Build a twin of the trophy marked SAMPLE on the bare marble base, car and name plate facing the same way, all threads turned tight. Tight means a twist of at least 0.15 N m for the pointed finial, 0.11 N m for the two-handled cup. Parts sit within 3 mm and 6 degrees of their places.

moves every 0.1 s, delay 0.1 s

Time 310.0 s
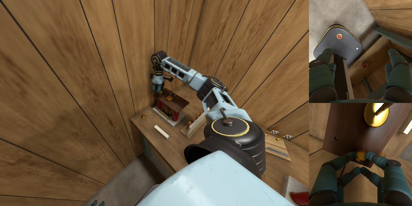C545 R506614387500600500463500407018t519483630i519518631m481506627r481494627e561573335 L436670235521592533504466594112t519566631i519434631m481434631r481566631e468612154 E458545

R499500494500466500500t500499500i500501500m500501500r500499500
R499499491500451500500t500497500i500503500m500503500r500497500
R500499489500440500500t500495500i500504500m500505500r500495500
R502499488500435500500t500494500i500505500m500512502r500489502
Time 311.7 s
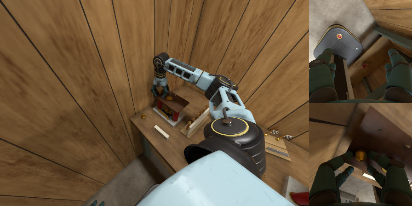C545 R508614380500600500596500472031t519477631i519524631m481523631r481477631e568570333 L436670235521592533504466594112t519566631i519434631m481434631r481566631e468612154 E458545

R501498498t500504500i500497500m500496500r500503500
Rm500495500r500505500
R500498498500502500500t500501500r500504500
R500499499500503500500r500504500
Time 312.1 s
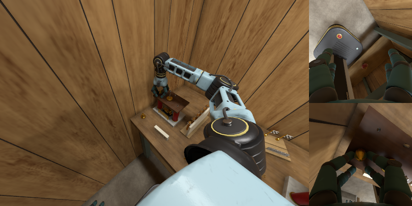C545 R509613380500600500596500471022t519481632i519519631m481517631r481483631e568570333 L436670235521592533504466594112t519566631i519434631m481434631r481566631e468612154 E458545

R499499499500507500500t500506498i500493498m500495498r500505498
R499499499500512500500t500512496i500485495m500488494r500512495
R497499500500524500500t500517493i500478490m500481490r500519490
R495499502501537500500i500479491r500515492
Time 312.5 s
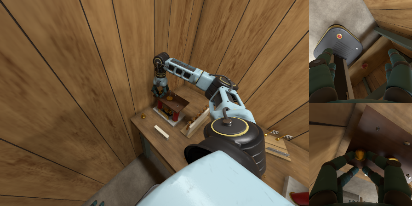C545 R508613380500600500593500464019t519483631i519518631m481509629r481490629e568570333 L436670235521592533504466594112t519566631i519434631m481434631r481566631e468612154 E458545

R494499504501552500500t500516494i500478491r500512494
R493498506501563500500t500516494m500488494
R494498508500569500500
R496499509500572500500
